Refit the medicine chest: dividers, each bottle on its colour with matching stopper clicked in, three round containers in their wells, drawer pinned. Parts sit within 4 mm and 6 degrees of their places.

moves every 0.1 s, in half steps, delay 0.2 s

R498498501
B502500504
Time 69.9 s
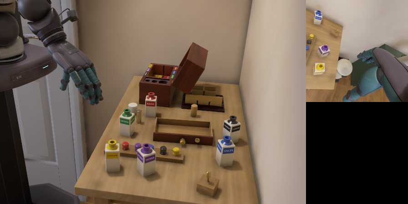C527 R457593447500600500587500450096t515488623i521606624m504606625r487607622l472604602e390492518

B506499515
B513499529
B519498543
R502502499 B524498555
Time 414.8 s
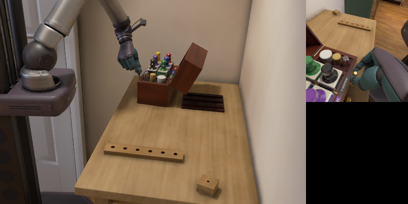C527 R489634589546588490477501403002t516534624i516557626m506544566r490542559l479541553e446530562

R496504498498500501500
R496506498
R497506499497500499500
R499506498
R499506498
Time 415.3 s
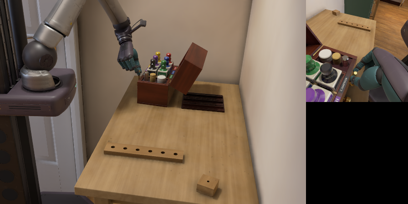C527 R489635589546588489477500403002t516534624i516557626m506544566r490542559l479541553e447531563

R499508498
R499510498
R499512498
R498512497
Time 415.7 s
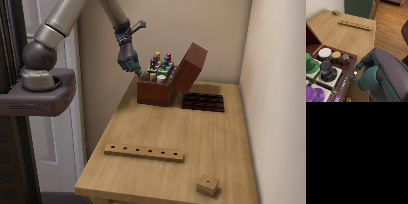C527 R489637589546588488477499403002t516534624i516557626m506544566r490542559l479541553e448531564

R498512497501500502500
R498512497
R501512497499500503500
R501512497499500503500
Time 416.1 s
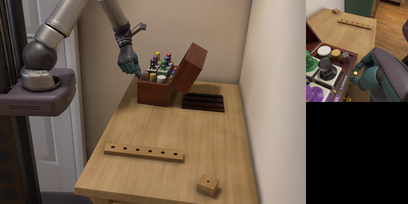C527 R489639589546588489477499403002t516534624i516557626m506544566r490542559l479541553e449533565

R499512498
R499512498501500502500
R499512498
R499512498
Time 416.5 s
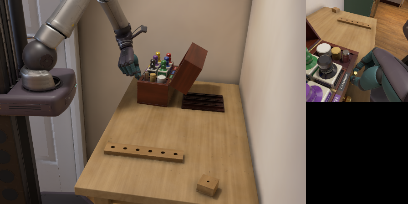C527 R489641589545589488477499403002t516534624i516557626m506544566r490542559l479541553e450534566

R499512498
R497512499
R496512498
R496512498t500506498i501493498m500500501l500500501
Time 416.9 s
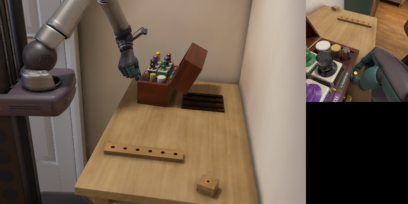C527 R489644589544589489477499403002t516534624i516557626m506544566r490542559l479541553e451535566

R498510497
hold
hold
Rt500508499i501492498
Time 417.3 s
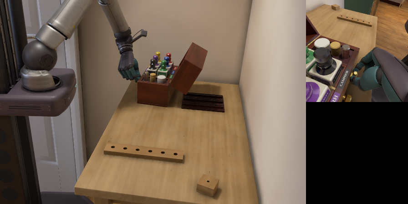C527 R489645589544589489477499403001t515534625i516557626m506544567r490542559l478541554e452536567

Rt500509498i501491497m500500499l501500499
Rt500510498i501490497m500501498r500501498
R499498498t501511496i502489496l500501498
Rm500501498r500501498
Rm500500498
Rt500511497r500501499l500500499
hold
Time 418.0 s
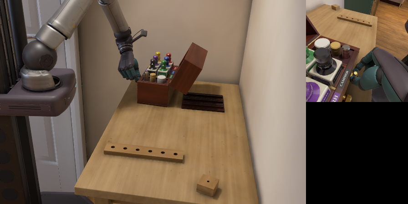C527 R489645589544589489477499403002t516534624i516556626m507545564r490543557l478542552e452536567

hold
Rt500506498i500495498
R497500499t501500500i500500501
Rt500498500i500502500r500499500
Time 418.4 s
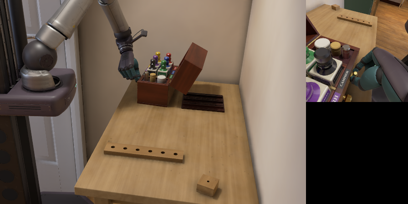C527 R489645589544589489477499403002t515534624i516556626m507545563r490543556l478541551e452536567

Rt500496500i500504500
Rt500495500i500504499
Rt500497500
Rt500501500i499503500m500501503r500499504l501498502
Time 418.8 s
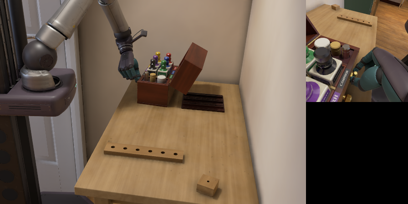C527 R489646589544589489477499403007t515530624i516560626m507545563r490542556l478541551e452536567

Rt500501500i499502500m500499504l501498505
Rt500501500m500497506r500497504l500499504
Rm500499506r500499505l500500503
Rr500499505l500500502
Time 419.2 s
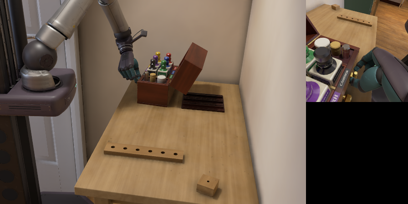C527 R489646589544589489477499403009t515530624i515563626m507544566r490541560l479539554e452536567

Rm500501504
Rl500500502
hold
R498496497t500495500i500505500m499500502r500500501l500500502
